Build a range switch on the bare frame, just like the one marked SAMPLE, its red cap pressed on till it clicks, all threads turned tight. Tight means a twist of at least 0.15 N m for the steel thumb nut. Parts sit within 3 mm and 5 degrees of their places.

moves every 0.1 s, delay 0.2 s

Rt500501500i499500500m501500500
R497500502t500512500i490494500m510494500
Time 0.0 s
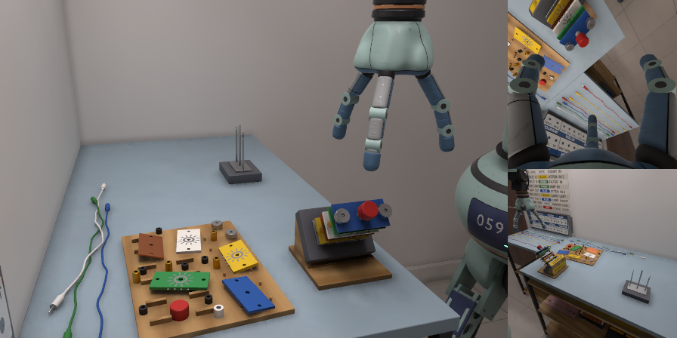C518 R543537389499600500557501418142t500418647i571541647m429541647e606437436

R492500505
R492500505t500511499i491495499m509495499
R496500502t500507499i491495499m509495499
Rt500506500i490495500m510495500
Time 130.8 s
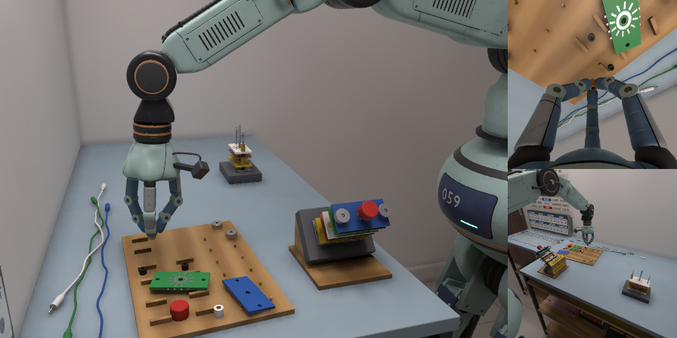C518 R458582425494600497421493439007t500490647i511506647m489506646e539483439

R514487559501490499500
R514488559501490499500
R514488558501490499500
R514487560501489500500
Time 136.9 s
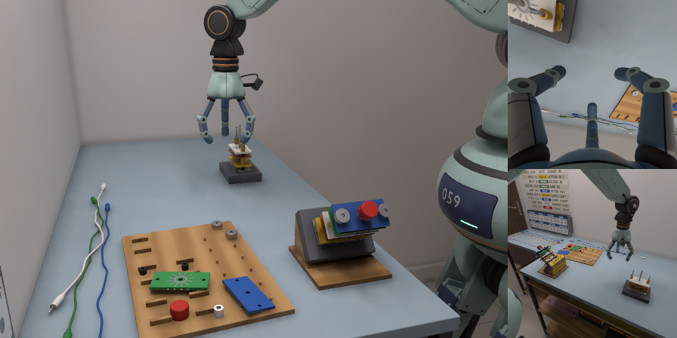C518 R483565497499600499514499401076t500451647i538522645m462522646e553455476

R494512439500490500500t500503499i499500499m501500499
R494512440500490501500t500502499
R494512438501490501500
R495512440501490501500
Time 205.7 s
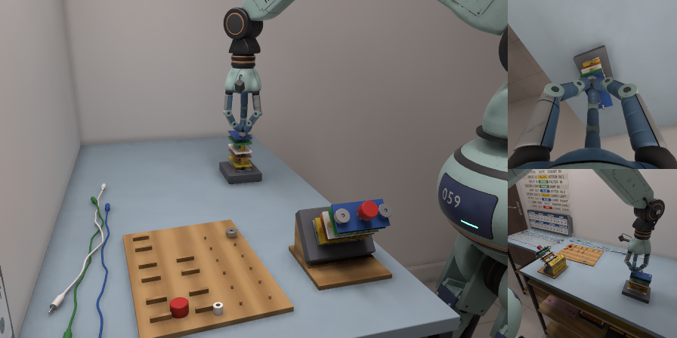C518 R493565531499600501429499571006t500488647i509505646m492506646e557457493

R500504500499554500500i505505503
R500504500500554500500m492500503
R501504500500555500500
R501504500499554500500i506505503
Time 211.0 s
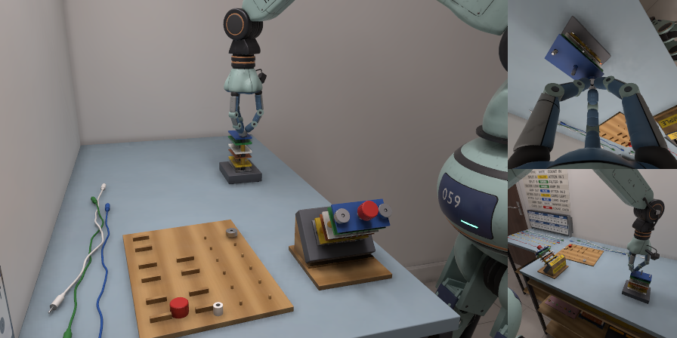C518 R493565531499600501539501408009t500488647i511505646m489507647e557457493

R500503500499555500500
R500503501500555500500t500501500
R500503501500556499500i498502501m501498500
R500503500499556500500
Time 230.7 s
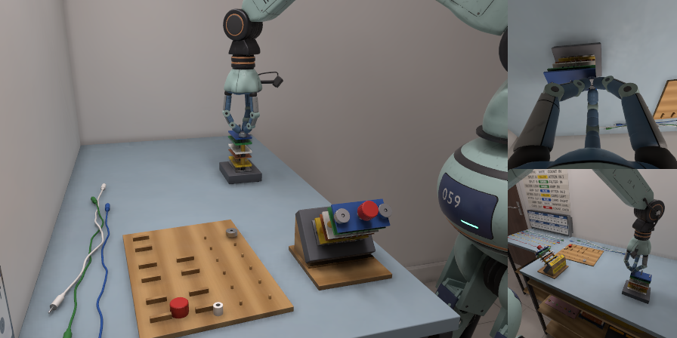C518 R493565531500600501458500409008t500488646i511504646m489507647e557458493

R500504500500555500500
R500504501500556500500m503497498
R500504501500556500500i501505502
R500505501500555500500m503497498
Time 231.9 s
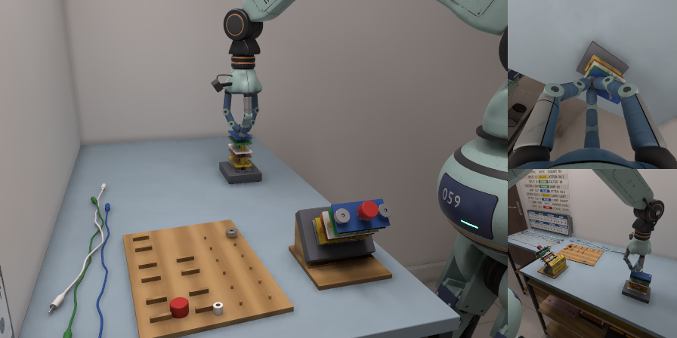C518 R493565531499600501478499598008t500488646i510504646m488505647e557457493

R501506500500555499500
R501506500500555500500i501509503m506498498
R501506500499556500500
R501506500499556499500m506498497
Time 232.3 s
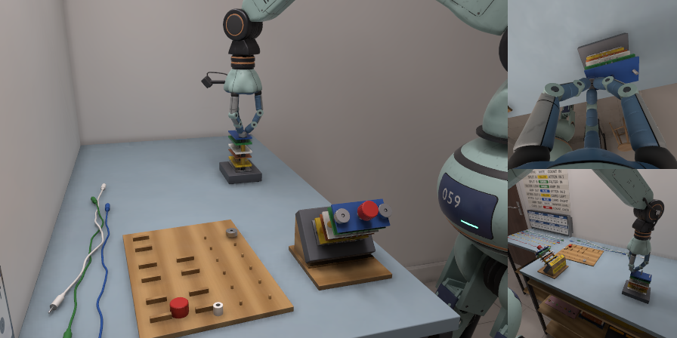C518 R493565531499600502566500575008t500488646i510505647m488506647e557457493

R501506500499556499500m506498497
R501506500499556500500i501509502
R501505500499553500500
R501503500499532500500i502510502m507498496
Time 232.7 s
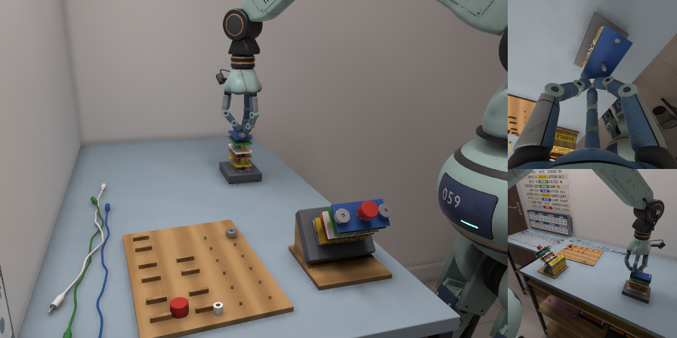C518 R493565531499600501599501512008t500488646i510505647m488506647e557457493

R501499499500508499500m507497496
R501498500500481499500
R500498500500460500500i500498500m502498499
R500499500500451500500i499493498m497501502
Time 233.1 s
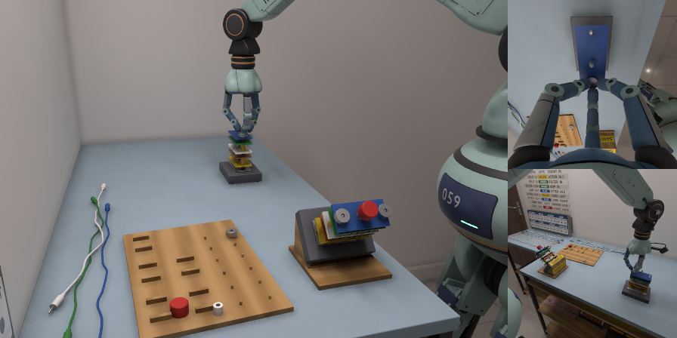C518 R493565531500600501599500487009t500488646i511514648m494505644e557457493

R500500500500449500500i499493498m495502502
R500500500500449500500m496502502
R500500500500449500500
R500500500500448500500
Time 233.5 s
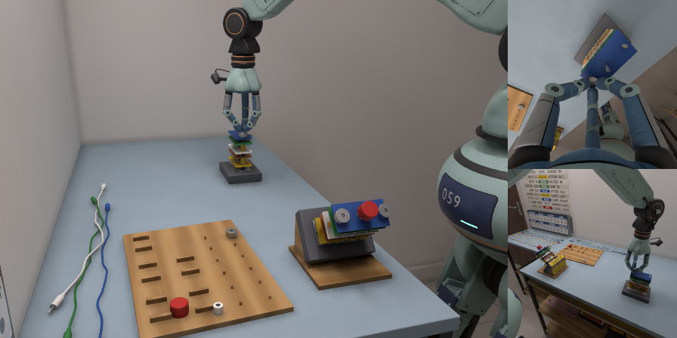C518 R493564531500600501581500558008t500488646i511507647m491506646e557457493

R500501500500449500500i499499500
R500501500500449500500
R500500500500448500500
R500500500500448500500
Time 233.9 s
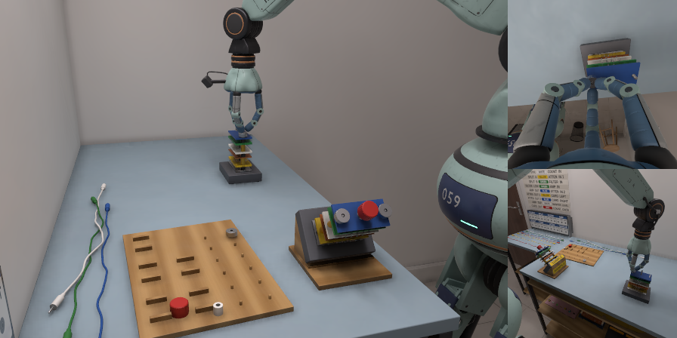C518 R493565531499600501516499599008t500488646i510506647m490506646e557457493

R500500500500448500500
R500500501500450500500
R500500501501449500500
R500502500501449500500
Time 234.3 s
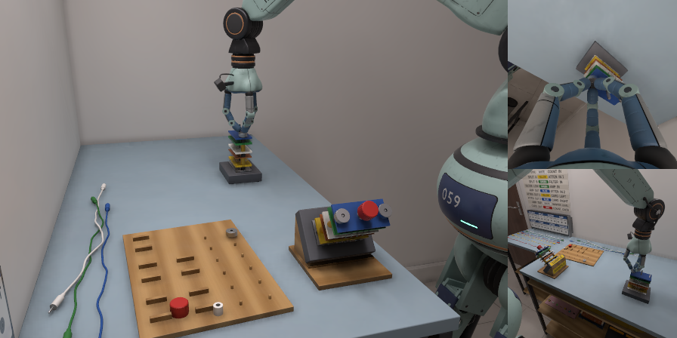C518 R493564531499600500450499586007t500488646i510506647m490506646e557457493

R500503499500453499500
R500502500500470499500
R500501500500489500500
hold
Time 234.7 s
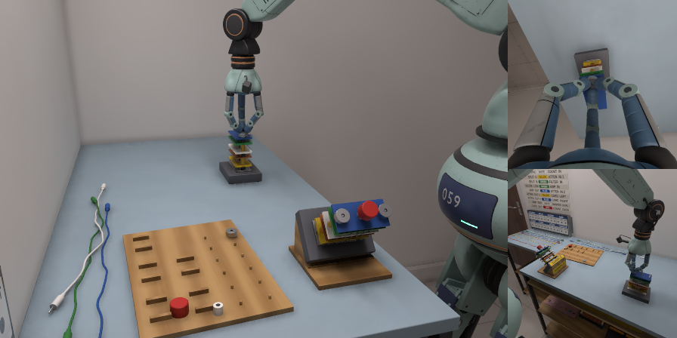C518 R493565531500600501405500530008t500488646i510506647m490506646e557457493

hold
hold
R501502500i501500500
R501504500500504500500
R500505500500524500500i500499500m499499501
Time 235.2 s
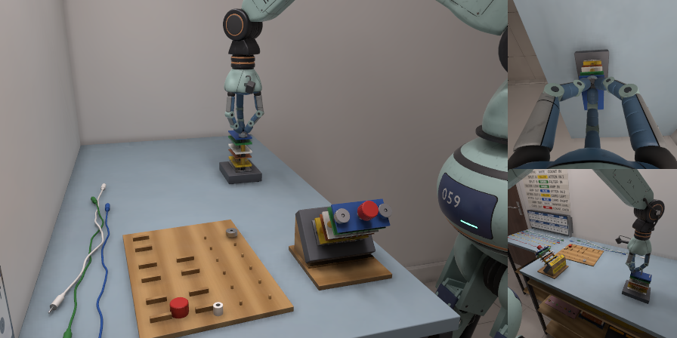C518 R493565531499600501404499529008t500488646i510506647m490506646e557457493

R500504500499542500500
R501501499499532500500i499500500m497499502
R501498499
R501498500500503499500
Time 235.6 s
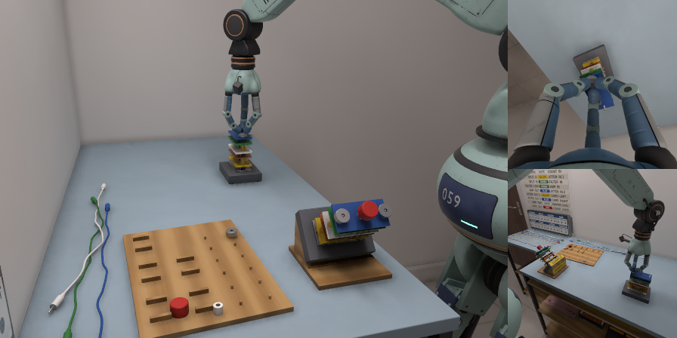C518 R493565531499600501422499563008t500488646i511506647m490506647e557457493

R500498500
R500499500500500500500m501500499
R499500500
Rt500494500i505503499m496503499
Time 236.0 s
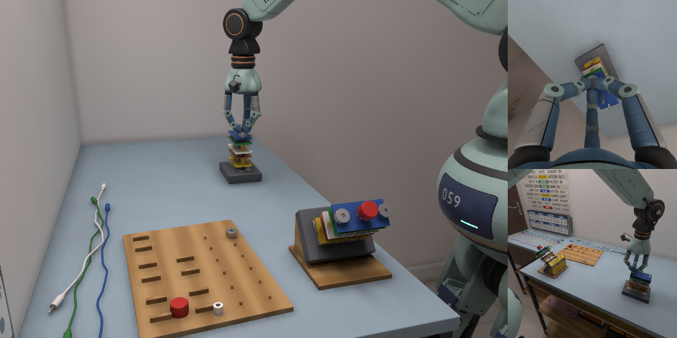C518 R493565531500600501426499567008t500488646i511506647m489506647e557457493

R500500500t500490500i508505500m491505500
Ri508505500
hold
hold
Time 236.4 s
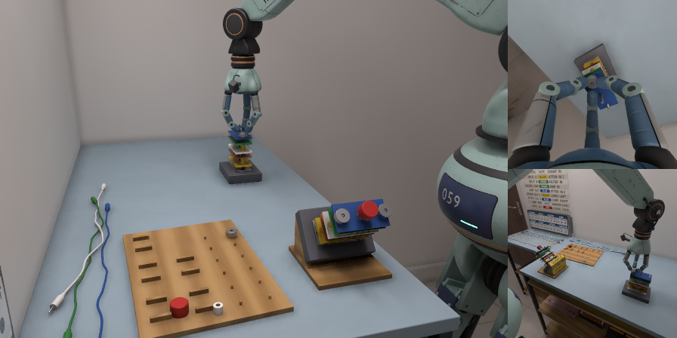C518 R493565531500600501426499567023t500480646i517510647m483509646e557457493

hold
R500501500
R500506500
R500511500
R500509500
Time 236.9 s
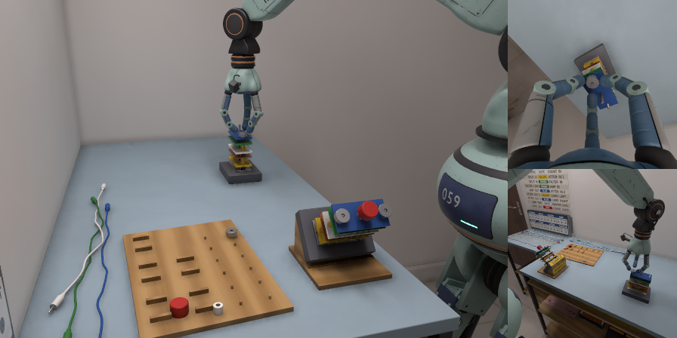C518 R493565531500600501426499567028t500478646i519511647m481511647e557458493

hold
hold
Rt500504500i496497500m504498500
hold
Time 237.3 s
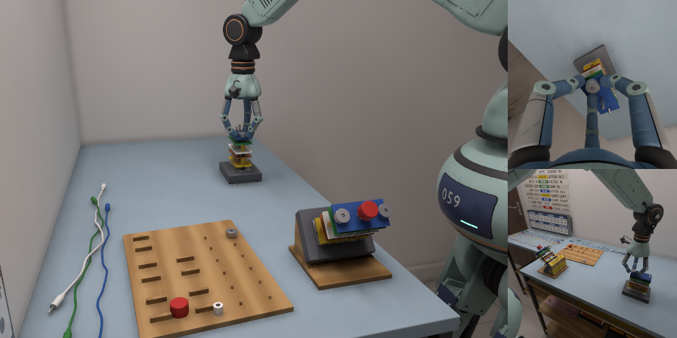C518 R493568531500600501426499567028t500478646i519511647m481511647e556459494

Rt500504500i496497500m505498500
R500500499t500504500i495497500m505498500
Rt500504500i499500500m505498500
Rt500502500m500500499
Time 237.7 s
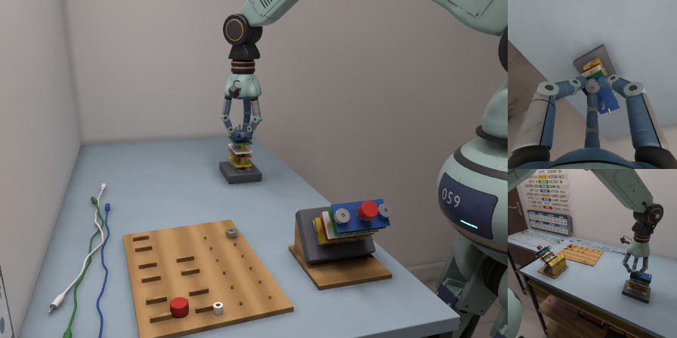C518 R493568531500600501426499567020t500482646i516509647m485509647e556459493

Rt500507497i489493494m511494494
Rt500514492i479487487m520488487
Rt500520488i472483480m527484481
Ri473485481
R500499500500502500500i474486482
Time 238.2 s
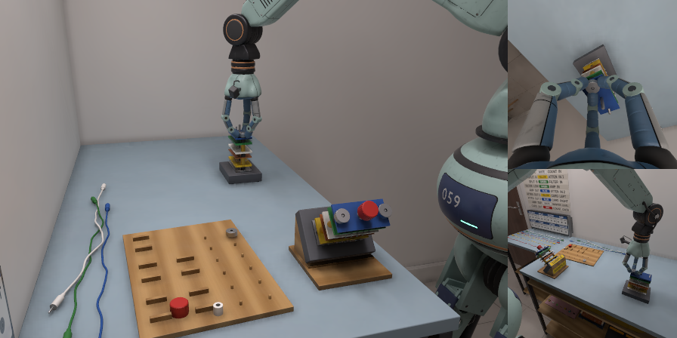C518 R493568531500600501426499567015t500485646i514508646m486508646e556459493

R500499500500511500500i474487482
R500499500500520500500i474488482
R500499500500524500500
R500499500500523500500
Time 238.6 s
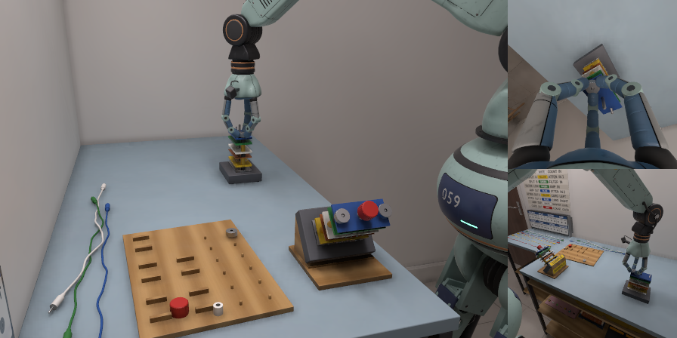C518 R493568531500600501434499575014t500486645i514506646m487509646e556459493

R501499500500515500500
Rt500518490i473489482m525483482
hold
hold
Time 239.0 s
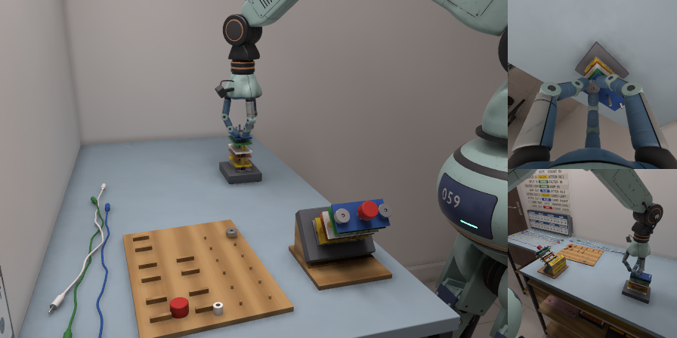C518 R493568531500600501456499590014t500486645i515506646m487509646e556459493

R500499500500514500500i472490482m524482482
R500499500500525500500
R501499500500518500500
hold
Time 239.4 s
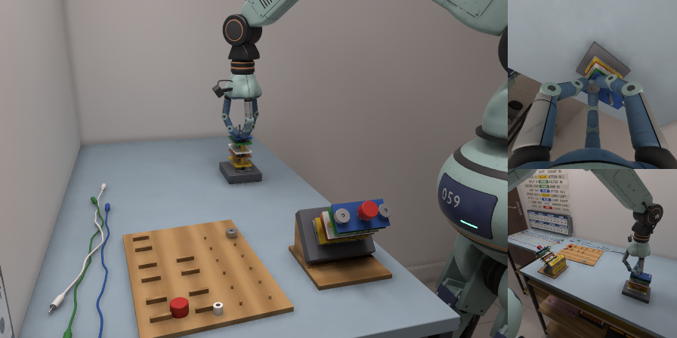C518 R493568531500600501469499595014t500486645i514507646m487509646e556459493

hold
R501499500500509500500
R501499500500517500500
R501499500500513500500i472490482
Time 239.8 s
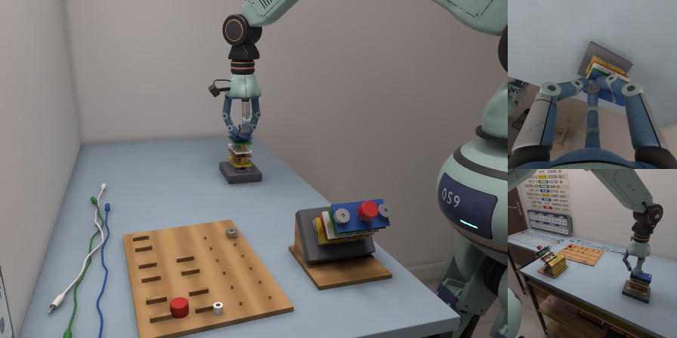C518 R493568531500600501484499599015t500486646i514507646m487509646e556459493

hold
hold
R501499500500509500500
R501499500500518500500
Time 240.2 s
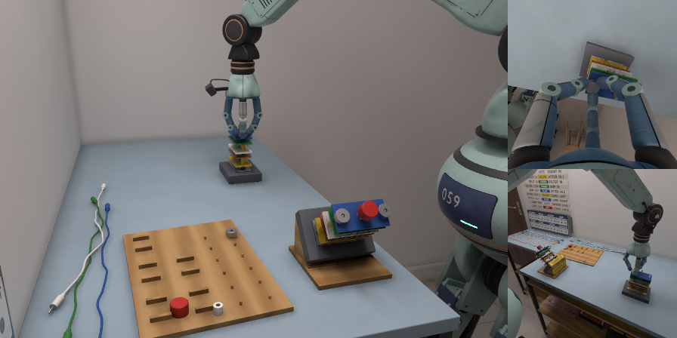C518 R493568531500600501496499600015t500485646i513508646m487508646e556459493

R501499500500513500500
Ri476485483m523482482
hold
Rt500519489i477484483
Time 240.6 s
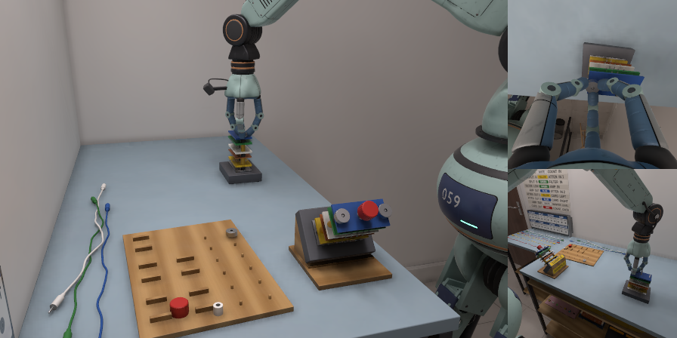C518 R493568531500600501513499599014t500485646i511511646m488508646e556459493

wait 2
R500499500500510501500i477483483
R500499500500518501500
R500499499500513500500
hold
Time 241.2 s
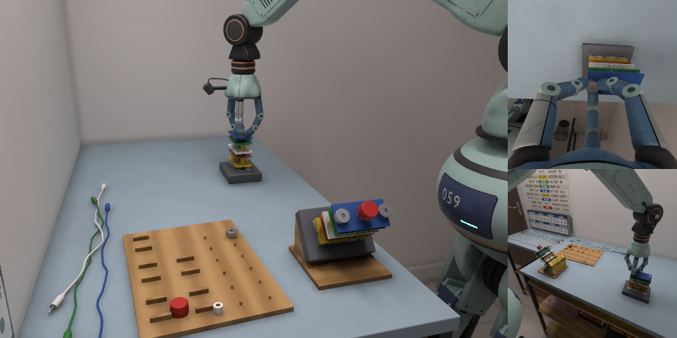C518 R493568531499600501526499597014t500484646i512510646m488508646e557458493

hold
Rt500515492i482487488m517487488
Rt500505498i494495497m506495497
Rt500499500i501500500m499500500
Rt500497500i502502500m497501500
Rt500496500i503502500m496502500
R500500500
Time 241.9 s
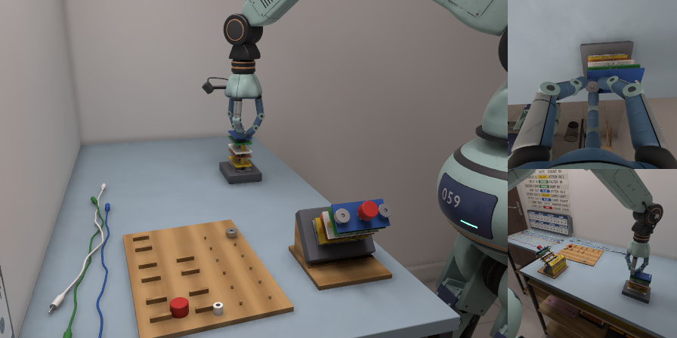C518 R493568531499600501529499596018t500483646i514510647m487510647e556458493

hold
Ri502500500m498500500
R500501500500499500500t500499500i502500500m498500500
R500500500500492500500i502499500m498500500
R500500500500483500500t500499500m498500500
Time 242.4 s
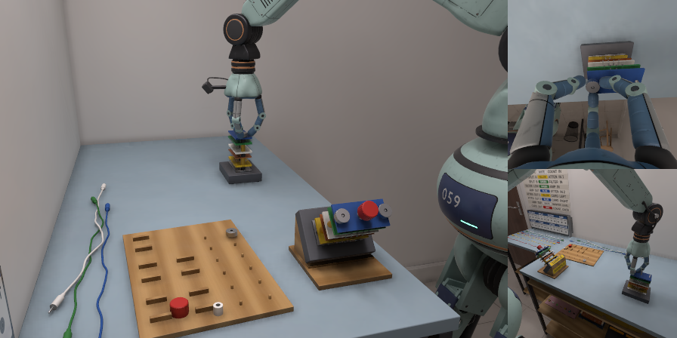C518 R493568531499600501529499596024t500480646i517512647m483511646e556459493

R500500500500474500500i501499500
R500500500500467500500i501500500
R500500500500461500500
R500500500500459500500
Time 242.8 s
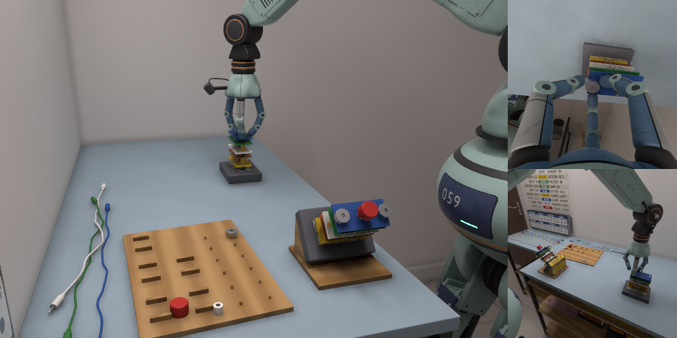C518 R493568531499600501499499600027t500479646i518511647m481511646e557458493

R500500500500462500500
R500500500500467500500
R500500500500474499500
R500500500500481499500
